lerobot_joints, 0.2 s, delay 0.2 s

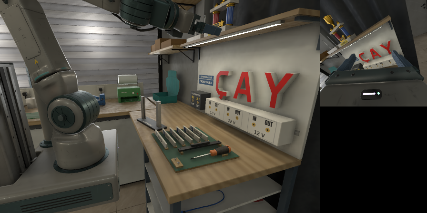R joints 18 -24 -8 136 105 44 87, 463 -40 1404, 95 29 -7, 24 -87 -43, 110. Torso joints 605. Base. Camera 193 -513 1285, 25 93 -25, 96 -27 -2
{"j1.pos": 18.2, "j2.pos": -24.3, "j3.pos": -7.6, "j4.pos": 136.4, "j5.pos": 105.1, "j6.pos": 43.8, "j7.pos": 87.4, "grip.pos": 100, "t1.pos": 604.8, "forward.pos": 0.0, "left.pos": 0.0, "turn_left.pos": 0.0}

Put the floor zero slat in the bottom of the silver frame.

{"j1.pos": 17.5, "j2.pos": -23.8, "j3.pos": -9.7, "j4.pos": 136.2, "j5.pos": 93.4, "j6.pos": 49.7, "j7.pos": 87.2, "grip.pos": 29, "t1.pos": 604.9, "forward.pos": 0.2, "left.pos": 0.0, "turn_left.pos": 0.0}
